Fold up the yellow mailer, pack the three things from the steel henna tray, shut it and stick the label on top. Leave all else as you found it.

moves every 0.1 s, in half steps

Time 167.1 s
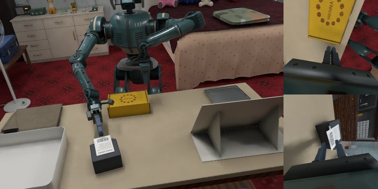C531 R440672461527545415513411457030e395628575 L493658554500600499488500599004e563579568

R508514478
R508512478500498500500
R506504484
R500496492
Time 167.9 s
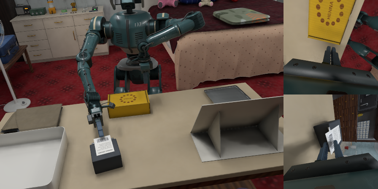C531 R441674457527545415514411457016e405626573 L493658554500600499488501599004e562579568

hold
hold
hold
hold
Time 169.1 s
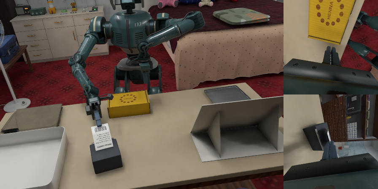C531 R440659461529530409509405471000e393631577 L493658554500600499488500599004e563579568

R492460514486500496500
R496486504
hold
hold
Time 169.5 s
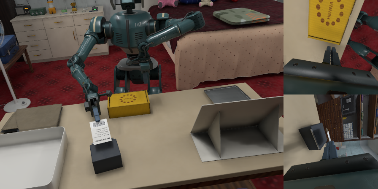C531 R439655462529526408508403475000e389634580 L493658554500600499488500599004e563579568

hold
hold
hold
R502502502
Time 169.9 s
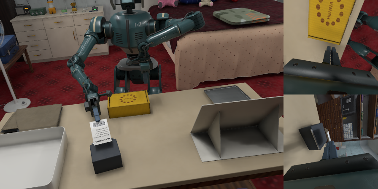C531 R439655462529526408508403475000e389634580 L493658554500600499488501599004e563579568

hold
R500500500
hold
hold
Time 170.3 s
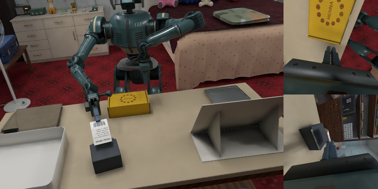C531 R439655462530526408508403475000e390634580 L493658554500600499488501599004e563579568

R508504540500504500500
R515506580500506500500
R513504594498508500500
R513502592498510498500
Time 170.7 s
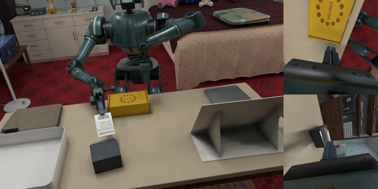C531 R442657479525526407507403475000e384644588 L493658554500600499488500599004e563579568

R515506590498510498500
R515506592498508500500
R515506592498508500500
R515506592498508500500
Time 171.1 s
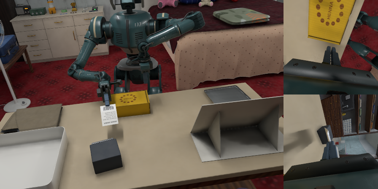C531 R445658499519525405505403476000e380655599 L493658554500600500488500599004e563579568

R517506592498508500500
R517506592500510500500
R517508592500510500500
R515506586500508498500
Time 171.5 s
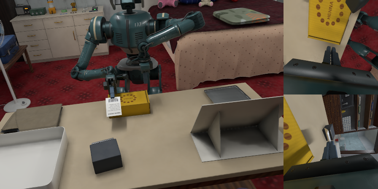C531 R449659519513524404503403476000e380663610 L493658554500600500488500599004e563579568

R508504554
hold
R502502502
hold
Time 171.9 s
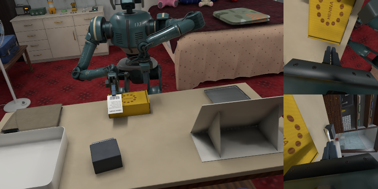C531 R450660523512524404503403476000e381665613 L493658554500600500488500599004e563579568

hold
hold
B496501500
B484503500
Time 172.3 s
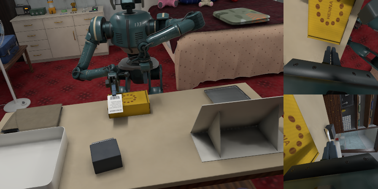C531 R450660524512525404503403476000e381665614 L493658555500600500488500599004e563579569

B469507500
L502498506500500500500 B457510500
L502498504 B451512500
B454511500
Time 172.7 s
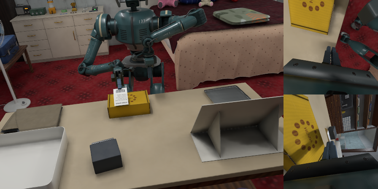C531 R457660543512524404503403476000e387665630 L500658574500600500488500599004e568579585

B463508500
B478505500
hold
R498504496500500500500
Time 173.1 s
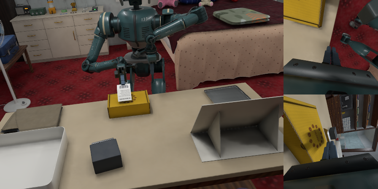C531 R460659551512524404503403476000e391665641 L502658582500600500488500599004e572579596

hold
R500500500
hold
hold
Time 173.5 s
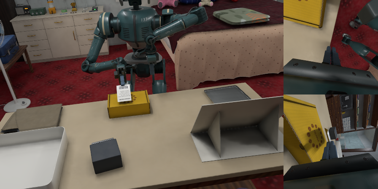C531 R460660551512524404503403476000e390665641 L502658581500600500488500599004e572579595

hold
hold
R500522504 L470504466496500500500
R498542506 L442508432492500500500
R496544506 L429510420492500498500
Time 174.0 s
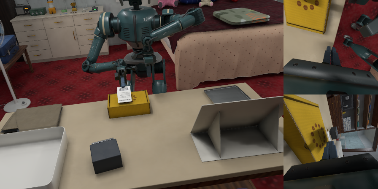C531 R459664551512524404503403476000e390666643 L496659574500600497488503599004e565581592

R498532506 L429508422490500498500e420508473
R500528508 L429508423490500500500e418510477
R500524508 L429508423490502500500e420516481
L431508422490502500500e418522485
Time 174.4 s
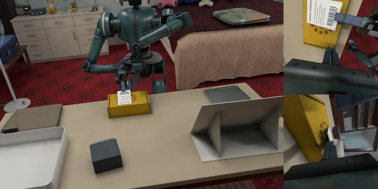C531 R459671553512524404503403476000e390668646 L480661557501600491489509599004e547584586

R500504500 L431508422490500500500
L429508422490500500500
L431512424490500500500
L440530432488500500500
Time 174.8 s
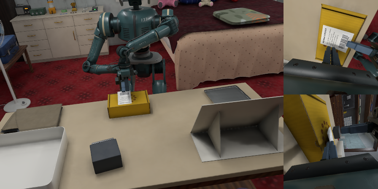C531 R459671553512524404503403476000e390668647 L465663540502599485489516598004e527591585

L454548446488500498500
L476552468
L492544488e482522506
L500532498
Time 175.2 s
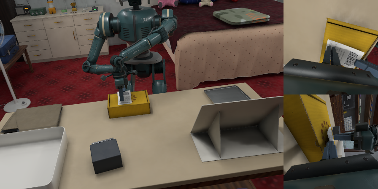C531 R459671553512524404503403476000e390668647 L459674533503598480489520597004e516600587

L500524500
L500514500
L500508498
hold
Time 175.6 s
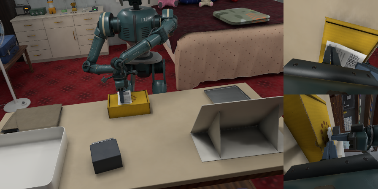C531 R459671553512524404503403476000e390668647 L459676533503598480489521597004e516602587

hold
R500500502500500500510
R500500502500500500509
hold
hold
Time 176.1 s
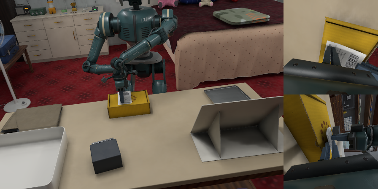C531 R459671553512524404503403476008e390668647 L459676533503598480489520597004e516602587

hold
hold
R498498506
R496494522
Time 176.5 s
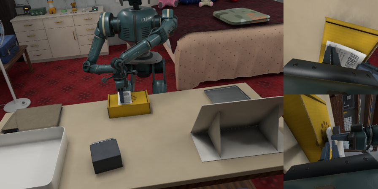C531 R459671554512524404503403476008e390668647 L459676533503598480489521597004e516602587

R494494536500502500500
R492498544
R494514534
R498538510
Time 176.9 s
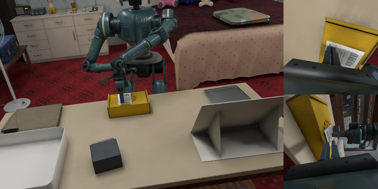C531 R458671562511524404503403476008e388669653 L459676533503598480489521597004e516602587

R502544494
R502534492
R502520494 L500508506502500500500
R500510496 L498508516504500502500
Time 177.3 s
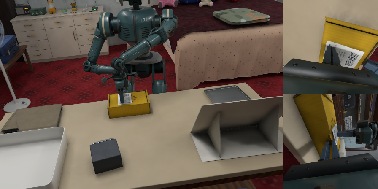C531 R458678561511523403503403477008e389670655 L459676533503598480489521597003e516602587

L496510532510502502500
L494510548516502502500
L492512560520500502500
L490514562522500502500
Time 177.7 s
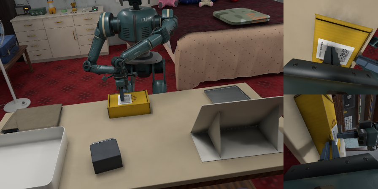C531 R458678561511523403503403477008e389670655 L458676539501599486489514598003e519601586

L490512560520500502500
L492512560518500502500e510498498
L492510556
L494508544506502500500
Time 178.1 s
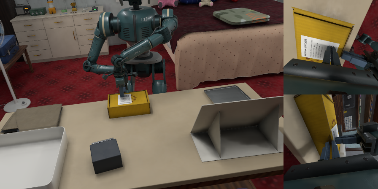C531 R458678561511523403503403477008e389670655 L457677552500600498488502599005e521600585

L496502526
L498492508504500500500
L512482474498500500500
L532478436488500498500
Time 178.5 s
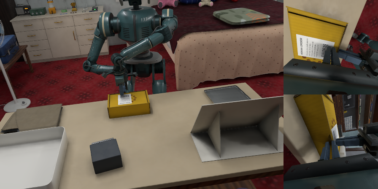C531 R458678561511523403503403477008e389670655 L457675553500600498489502599004e522599585

L545484414480498498500
L547496410474500498500e518488498
L537506424476500496500
L518514454486500498500
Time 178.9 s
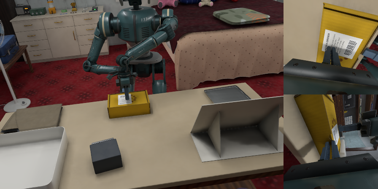C531 R458679561511524404503403476008e389670655 L466674535502598482489518598004e525598585

L504518484
L500514502
L496510522504500500500
L494510544512500500500
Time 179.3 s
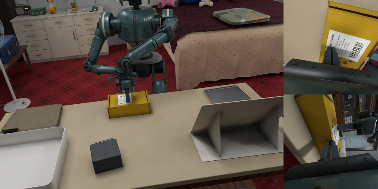C531 R458679561511524404503403476008e389670655 L467676534502598480489520597003e525599585

L490512558518500502500
L490512562522500502500
L490512566522500502500
L492512564520500502500e512500500
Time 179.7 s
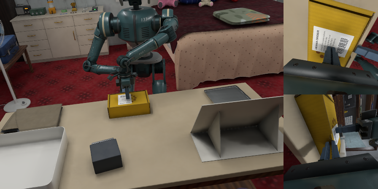C531 R458679561511524404503403476008e389670655 L466677546501600493488507599003e528599584

L492512560516502502500e510496500
L492510552
L494508540
L496506526
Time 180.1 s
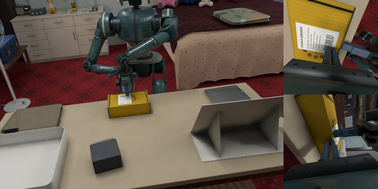C531 R458679561511524404503403476008e389670655 L464677555500600499489502599005e529597584

L498504514
hold
hold
R476476518500500500540 L506464506502500500540
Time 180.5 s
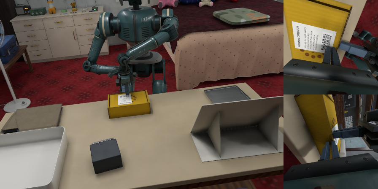C531 R458679561511524404503403476008e389670655 L464677557500600499489501599004e530597584

R450452536500500500540 L514426508502500500540
R434446532500500500540e430460518 L532416510502500500540
R426450511500500500540e428450511 L554432514502500500540e560450508
R422452497500500500532e430442511 L572450515500498500534
